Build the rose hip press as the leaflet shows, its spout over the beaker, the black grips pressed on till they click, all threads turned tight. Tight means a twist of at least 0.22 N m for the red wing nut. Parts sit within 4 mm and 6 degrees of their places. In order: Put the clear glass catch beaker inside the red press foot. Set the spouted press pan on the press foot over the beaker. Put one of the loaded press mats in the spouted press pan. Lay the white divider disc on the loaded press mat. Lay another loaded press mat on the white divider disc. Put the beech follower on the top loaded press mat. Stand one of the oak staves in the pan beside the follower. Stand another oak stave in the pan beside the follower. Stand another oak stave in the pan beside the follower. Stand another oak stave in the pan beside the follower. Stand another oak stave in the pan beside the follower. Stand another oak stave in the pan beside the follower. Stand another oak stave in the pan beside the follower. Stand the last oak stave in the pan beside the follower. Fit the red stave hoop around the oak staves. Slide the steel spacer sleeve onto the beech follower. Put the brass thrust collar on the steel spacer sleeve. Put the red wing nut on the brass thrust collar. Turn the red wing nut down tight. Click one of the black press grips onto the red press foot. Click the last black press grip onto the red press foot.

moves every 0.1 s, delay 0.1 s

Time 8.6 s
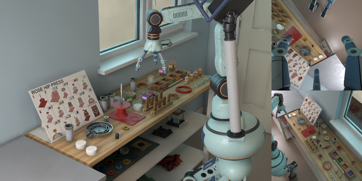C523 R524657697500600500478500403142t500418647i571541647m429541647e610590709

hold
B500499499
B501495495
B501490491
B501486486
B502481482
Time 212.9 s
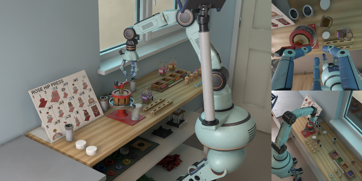C523 R496698783498600496597503522035t500475646i522513646m477513647e572603754

R535520541498508500500
R535520541499508500500
R535520542499508500500
R534522541499507500500
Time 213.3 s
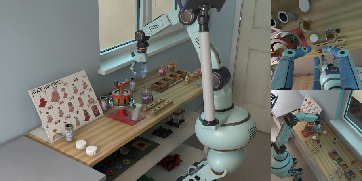C523 R510706799496600494599505511035t500475646i522513646m477513647e576602760

R532528538499507501500
R528534533499507501500
R521540526499506500500
R514540517500505500500
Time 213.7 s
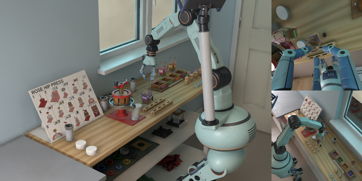C523 R526719818493599492600506498035t500475646i522513646m477513647e577606770

R508534509500504500500
R503523503
R501512501
R500503500
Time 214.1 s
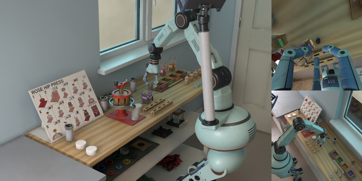C523 R530733823493599491600506493035t500475646i522513646m477513647e574613778

hold
hold
R499512499m502499499
R498525498t500508497i490494496m511494495
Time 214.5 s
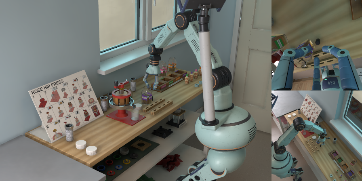C523 R530735823493599491600506493035t500475646i522513646m477513647e573613778

R498531499t500502500i497498500m503499500
R499531499t500509497i489493495m511494495
R500528500t500497502i503501502m497502502
R500523500t500507497i490495496m509494496
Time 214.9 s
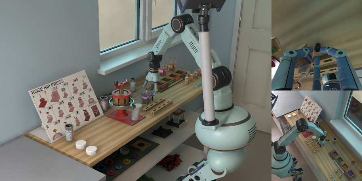C523 R529749822494599491600506493019t500481645i515508644m486508644e569619783

R500512500t500496502i505503503m494503503
R500503500
Rt500496502i507504503m493504503
Ri504502501m497502501
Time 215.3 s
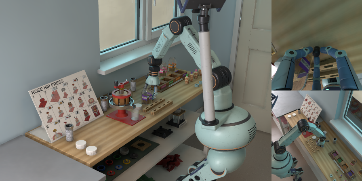C523 R529753822493599491600506493026t500478646i518510646m482510646e567623785

R500500500t500504500i497498500m503498500
Rt500505500
Rt500505500m504498500
Rt500505500i496498500m504498500
